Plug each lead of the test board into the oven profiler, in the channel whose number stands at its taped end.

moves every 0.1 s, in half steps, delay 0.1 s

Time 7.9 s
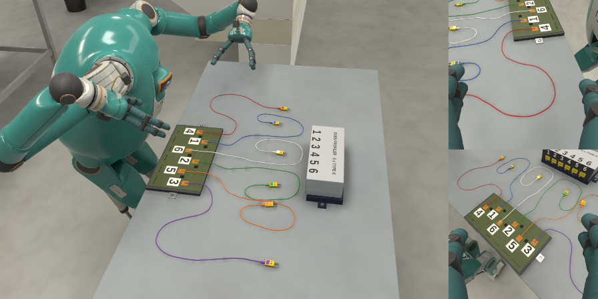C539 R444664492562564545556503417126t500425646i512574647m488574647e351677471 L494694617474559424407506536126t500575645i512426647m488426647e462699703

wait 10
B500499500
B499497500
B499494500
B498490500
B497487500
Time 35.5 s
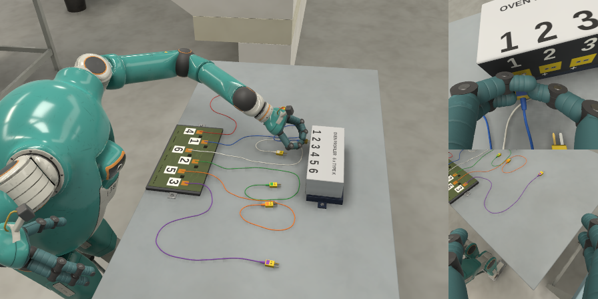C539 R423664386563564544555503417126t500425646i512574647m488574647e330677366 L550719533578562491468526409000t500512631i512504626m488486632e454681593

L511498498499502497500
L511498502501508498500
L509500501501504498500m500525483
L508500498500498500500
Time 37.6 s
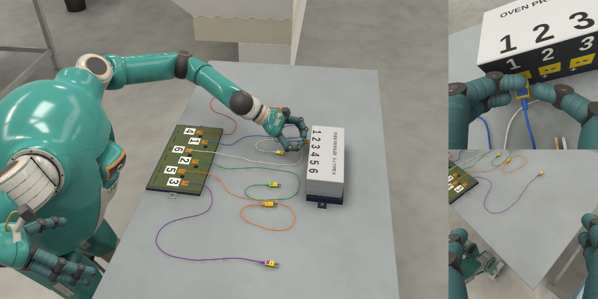C539 R423664386563564544555503417126t500425646i512574647m488574647e330677366 L550720533583555489468531411017t500519630i512492628m488479631e452684595

L485506504517516490500i500496501
L489506502512512493500
L493504500505508496500m500501500
hold
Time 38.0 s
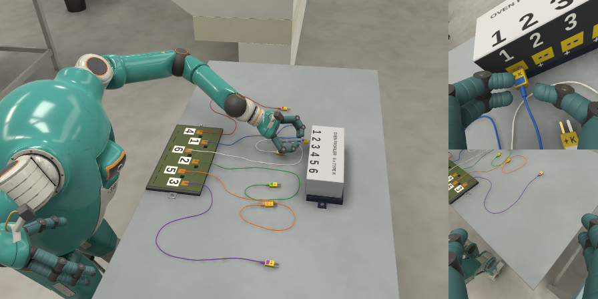C539 R423664386563564544555503417126t500425646i512574647m488574647e330677366 L547721534585550486461544419019t500519630i512484630m488482631e449684598

L500498500500500500500
hold
L500500500
Lt500496500i500504501m500505500
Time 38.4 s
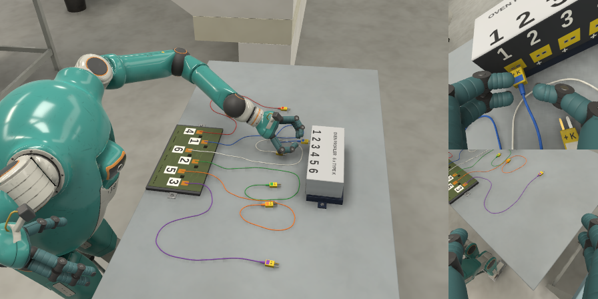C539 R423664386563564544555503417126t500425646i512574647m488574647e330677366 L547721534585550485460544420019t500519630i512483630m488482631e449684599

L502500501t500495500
L504500501t500495500i500505501m500506500
L506500499t500496500i500505500m500505500
Lt500499499i500501499m500501499
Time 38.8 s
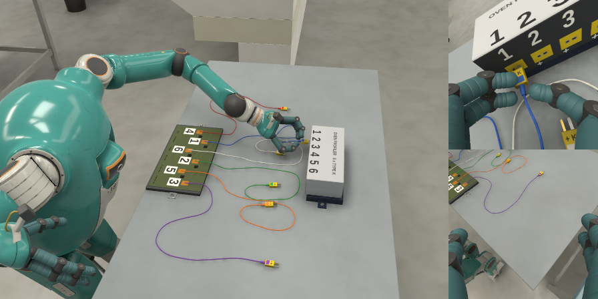C539 R423664386563564544555503417126t500425646i512574647m488574647e330677366 L547721534585550485460544420010t500514630i512487631m488488631e449684599

L503500499t500499499i500502499m500502499
Lt500498500m500501500
L503500499t500500499i500502499m500502499
L503500499t500498499i500503499m500503499
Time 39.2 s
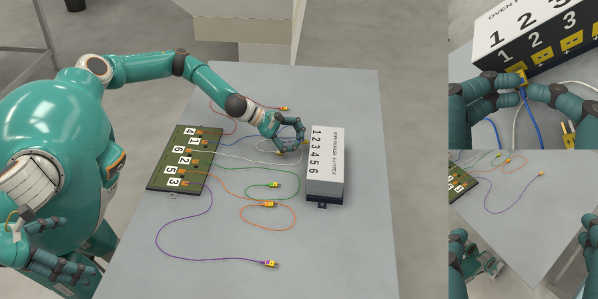C539 R423664386563564544555503417126t500425646i512574647m488574647e330677366 L548721534585550485460544420006t500512629i512489630m488490630e449684598

L506500499t500501500i500499500m500500501
L507500500t500498500i500501500m500501500
L510500500t500499501i500499501m500499501
L514500497t500500501
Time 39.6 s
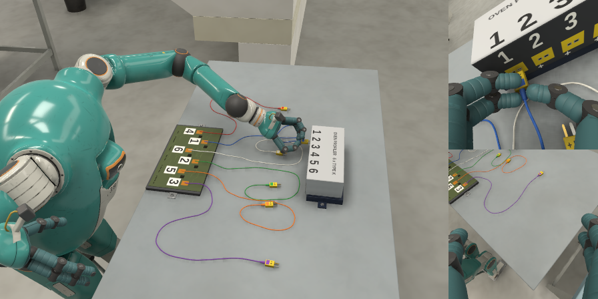C539 R423664386563564544555503417126t500425646i512574647m488574647e330677366 L548721534585550485460544420004t500512629i512490630m488491630e450684598

L517498497t500499500i500501500m500501500
L520498499t500498499i500502499
L523500499
L524498497m500501501
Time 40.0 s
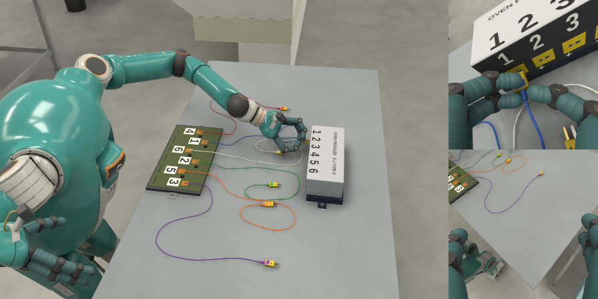C539 R423664386563564544555503417126t500425646i512574647m488574647e330677366 L549721533585550485460544420004t500513627i512491630m488492628e450684597

hold
hold
L508500498
L503500499e503494499
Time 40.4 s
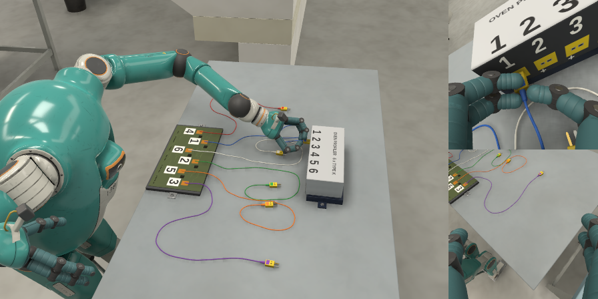C539 R423664386563564544555503417126t500425646i512574647m488574647e330677366 L550721533585550485460544420004t500512627i512492630m488492628e451684597

L503500499
hold
hold
L486492503t500499500m500501500
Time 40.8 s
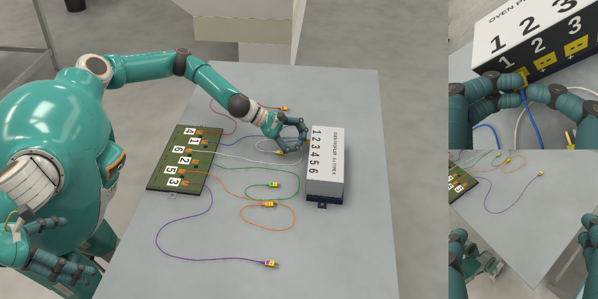C539 R423664386563564544555503417126t500425646i512574647m488574647e330677366 L550721533585550485460544420003t500512628i512492630m488492629e451683597

L466480504500498500500t500500499m500500499
L456460490498494503500t500503500i500498500m500498499
L458446469494490506500t500509501i500490501m500490501
L458456438492486509500i500489501m500490502
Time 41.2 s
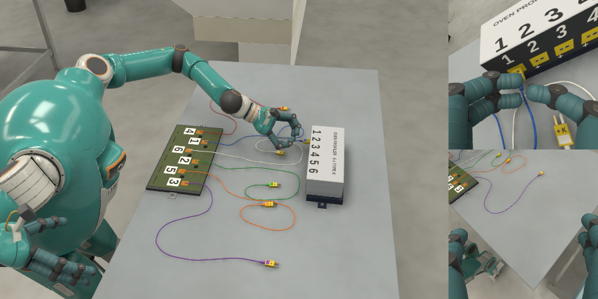C539 R423664386563564544555503417126t500425646i512574647m488574647e330677366 L543714532585551487462543418004t500512628i512491630m488491628e449681599

L453482413489484512500m500491502
L452494403489482512500t500503501
L452500403489482512500e548516414
L452508403489482512500
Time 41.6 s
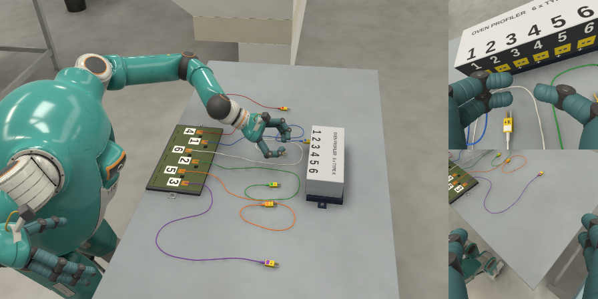C539 R423664386563564544555503417126t500425646i512574647m488574647e330677366 L533711514582557493469533411022t500520629i512481631m488481630e457683589

L456518408490484510500
L466538426494488508500
L476550450497492505500
L487550477498496503500
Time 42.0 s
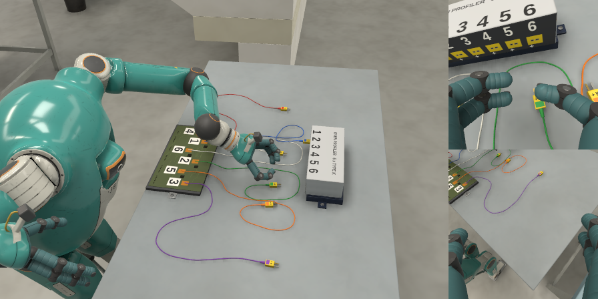C539 R423664386563564544555503417126t500425646i512574647m488574647e330677366 L525716496578562498477526406022t500520629i512481631m488481631e464688571

L496536492e499508494
L500518500e501496503
L500504500e501496503
Le501498503
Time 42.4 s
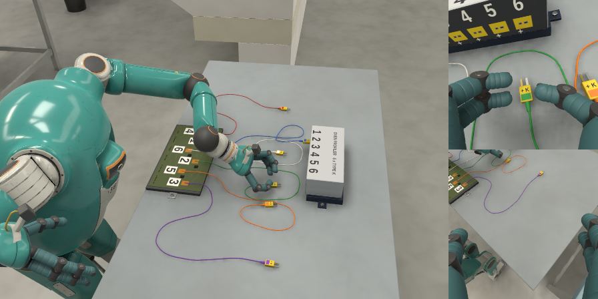C539 R423664386563564544555503417126t500425646i512574647m488574647e330677366 L524723494578563499478525406022t500520629i512481631m488481631e464690568

L500500500
hold
Le508480503
Le512458503
L500500500e513450502
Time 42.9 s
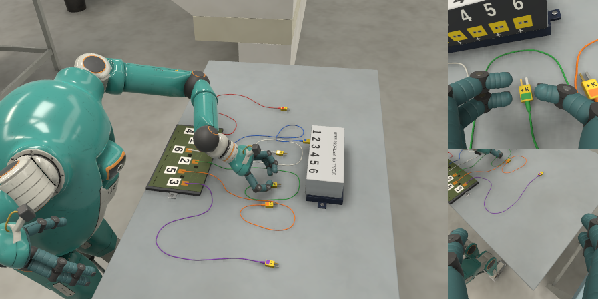C539 R423664386563564544555503417126t500425646i512574647m488574647e330677366 L524723494578563499478525406022t500520629i512481631m488481631e465689568

Le512458501
hold
hold
hold
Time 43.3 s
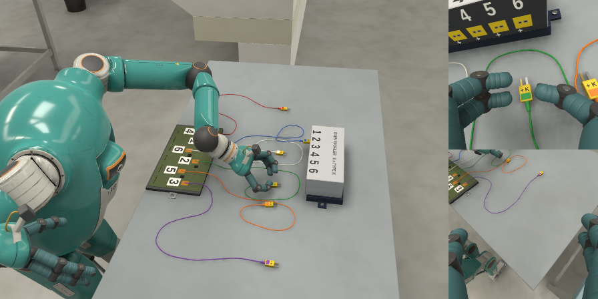C539 R423664386563564544555503417126t500425646i512574647m488574647e330677366 L523723494578563499478525406022t500520629i512481631m488481631e467681568

hold
L500502500
L499510502
L499518502500498500500
L499524502
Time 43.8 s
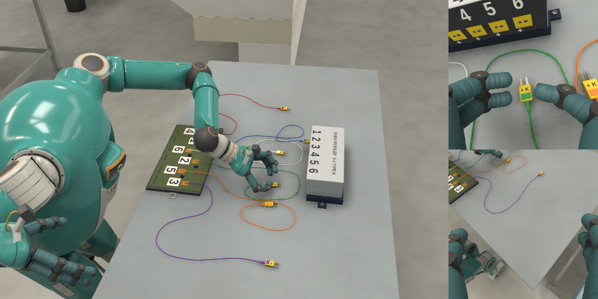C539 R423664386563564544555503417126t500425646i512574647m488574647e330677366 L523724494578563499478525406022t500520629i512481631m488481631e467681568

L500524500
L500520500
L500514500
L500508500
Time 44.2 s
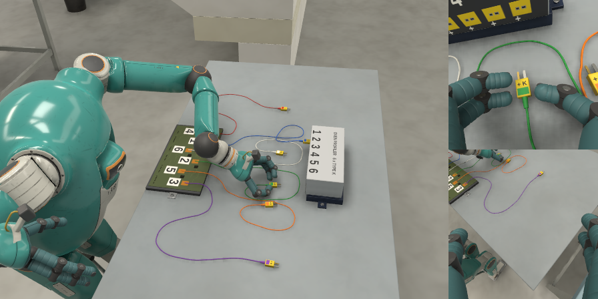C539 R423664386563564544555503417126t500425646i512574647m488574647e330677366 L523728494578563499479525406022t500520629i512481631m488481631e467684568

hold
L501508503
hold
L501506503502498501500t500496501i500504500m500504500
Lt500495501i500505500m500505500
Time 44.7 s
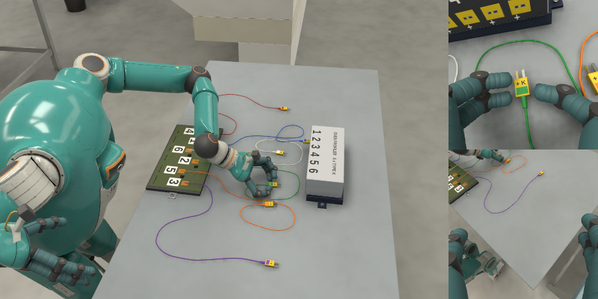C539 R423664386563564544555503417126t500425646i512574647m488574647e330677366 L523729494578563499479524405022t500519629i512481631m488481631e466684568

L503506502i500505500m500505500
Lt500496500i500505500m500505500
Lt500497500i500505500m500505500
Lt500497500i500505500m500505500
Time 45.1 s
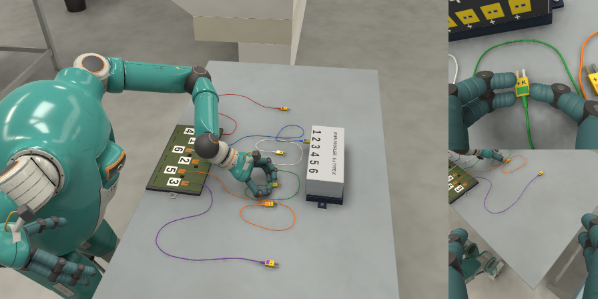C539 R423664386563564544555503417126t500425646i512574647m488574647e330677366 L524729494578563499479524405012t500515630i512486631m488486631e467684568

Lt500502500i500505500m500499500
Li500505500m500499500
Li500505500
Lt500497499i500502499m500502500
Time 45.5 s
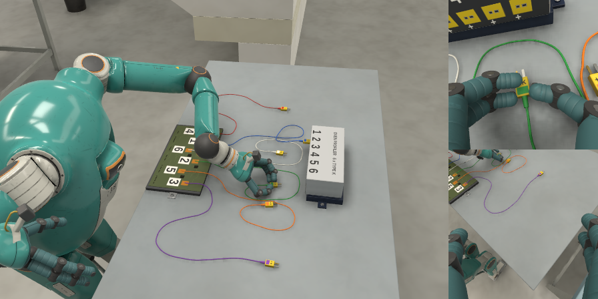C539 R423664386563564544555503417126t500425646i512574647m488574647e330677366 L524729494578563500479525405009t500515630i512492631m488487630e467684567

Lt500491495i500505496m500507497
Lt500486491i500508493m500512494
Lt500485490i500509493m500513493
Lt500485491i500507496m500515493
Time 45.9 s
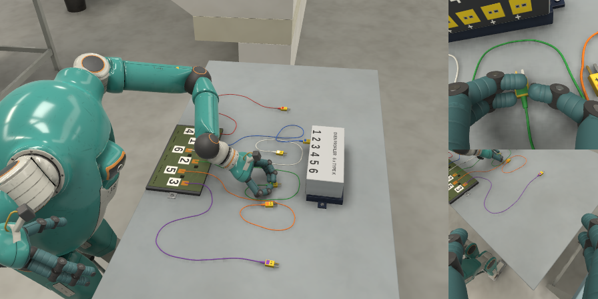C539 R423664386563564544555503417126t500425646i512574647m488574647e330677366 L524729494578563500479525405005t500513629i512497628m488486630e467684567

Lm500516492
L501496503i500503500m500517492
L501486503t500485490m500518491
L502472501t500487491m500518491
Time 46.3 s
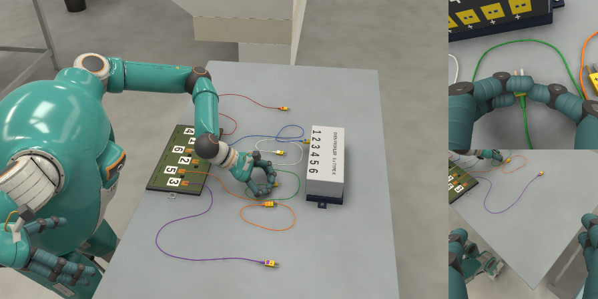C539 R423664386563564544555503417126t500425646i512574647m488574647e330677366 L523729494577563500479525405002t500512629i512502625m488485631e467684567

L500462500t500491495i500500501m500516493
L500462500t500494497i500497502m500513494
L500470500
L500484500t500493495i500498501
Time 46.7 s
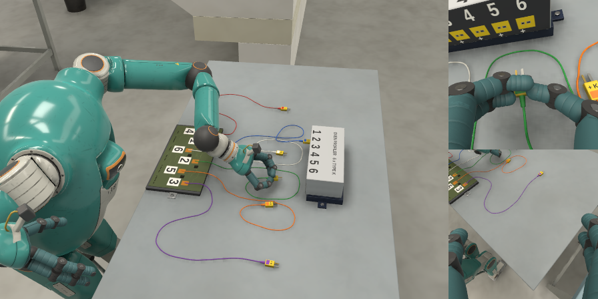C539 R423664386563564544555503417126t500425646i512574647m488574647e330677366 L524721494578563500479525405002t500512630i512501627m488485632e467680568

hold
hold
hold
L510496514500502500500
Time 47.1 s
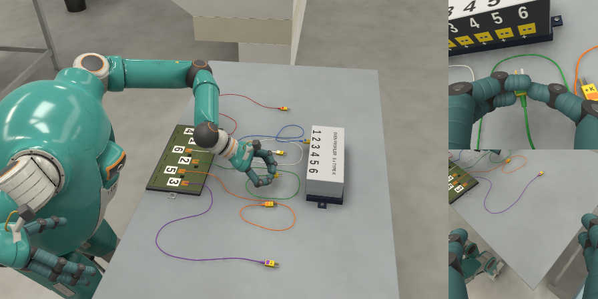C539 R423664386563564544555503417126t500425646i512574647m488574647e330677366 L524719494577563500479525405003t500512631i512499627m488485632e468679568

L523494530500504500500
L537492552500508500500
L549494567500512500500
L557498580500514500500
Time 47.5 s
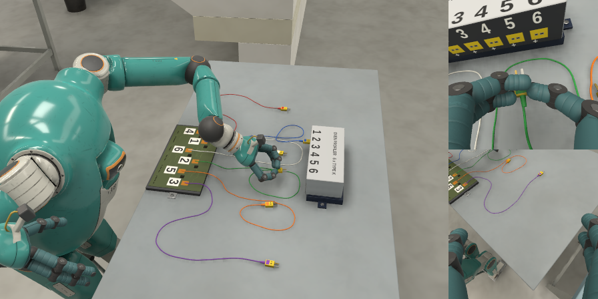C539 R423664386563564544555503417126t500425646i512574647m488574647e330677366 L528718500578563497476525406003t500512631i512499627m488485632e466677574

L559504584500516500500
L552506581500512500500
L539508570500508500500
L530506549
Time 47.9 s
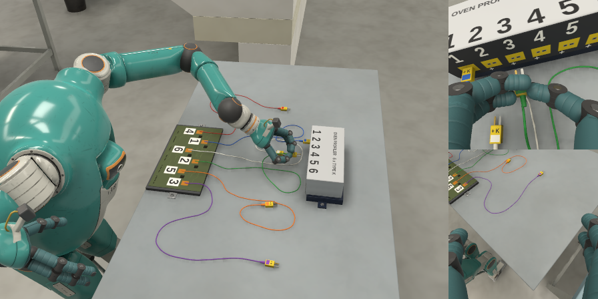C539 R423664386563564544555503417126t500425646i512574647m488574647e330677366 L540718518577563489467525409003t500512631i512499627m488485632e459674589

L523504527
L512502511
hold
hold
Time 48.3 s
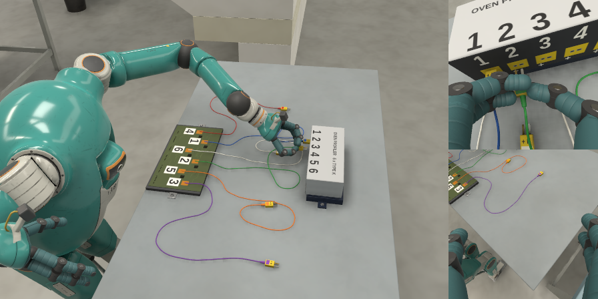C539 R423664386563564544555503417126t500425646i512574647m488574647e330677366 L545719525577563488465525410003t500512631i512499627m488485632e457673592

L504500498
L508502496502498501500
L509502497
L507500497
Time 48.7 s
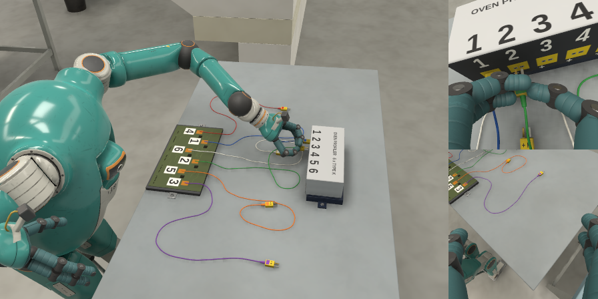C539 R423664386563564544555503417126t500425646i512574647m488574647e330677366 L546720525576563489466525409003t500512631i512499627m488485632e458673591

L506500499
L506500499
hold
L504498498
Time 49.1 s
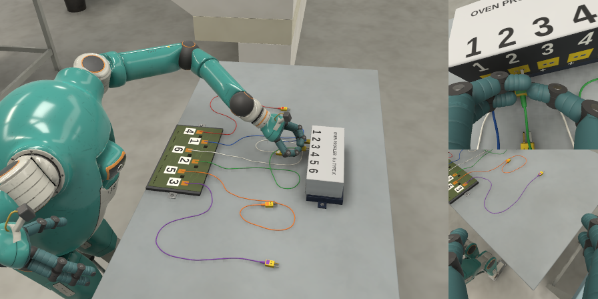C539 R423664386563564544555503417126t500425646i512574647m488574647e330677366 L547720524576564489466525409003t500512630i512499627m488486632e458673590

Lt500491494i500502499m500514492
L503500499t500489493i500503498m500515491
Lt500487492i500504497m500517490
Lt500486490i500504497m500518489
Lt500484489i500505497m500520488
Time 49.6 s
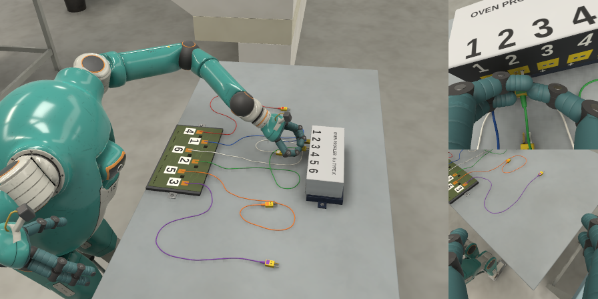C539 R423664386563564544555503417126t500425646i512574647m488574647e330677366 L547719524576564489466525409002t500512630i512502626m488485632e458673590

L506500499
L507500500t500483489i500505497
L508500498m500521487
L508500498
L508500498
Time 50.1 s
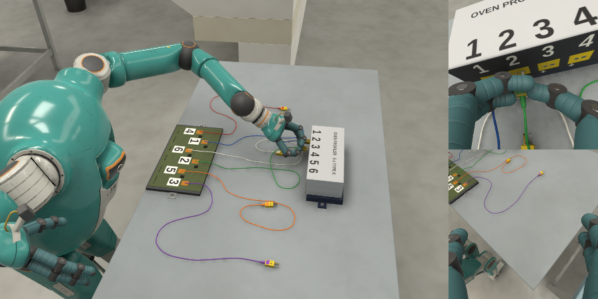C539 R423664386563564544555503417126t500425646i512574647m488574647e330677366 L548719524576564489466525409001t500512630i512503626m488485632e459673590

L508500498
L508498498
hold
hold
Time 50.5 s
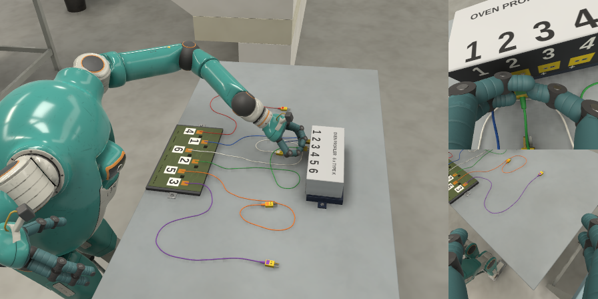C539 R423664386563564544555503417126t500425646i512574647m488574647e330677366 L548719524576564489466525409001t500512631i512503626m488485632e459673589

L506500499499500497500t500487492i500503498m500516491e500494500
L503500499499500494500t500495497i500501499m500506497
L501498498500502493500t500501500i500499500m500499500
L500500500500502493500t500502500i500498500m500498500
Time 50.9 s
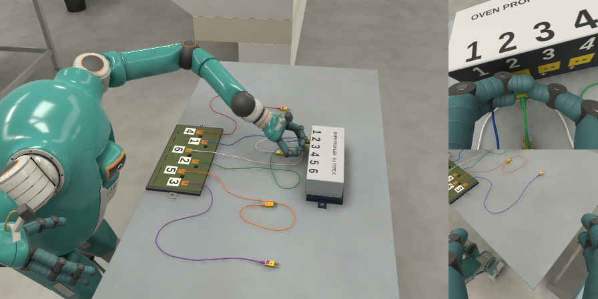C539 R423664386563564544555503417126t500425646i512574647m488574647e330677366 L548719524577562489467525409001t500512631i512503626m488485632e459672589

L500500500499500494500t500504500i500497500m500496500
L497502501499500494500t500505500i500495500m500495500
L494502501504504493500t500506499i500485502m500495499
L491504503508508491500t500504499i500485503m500499499
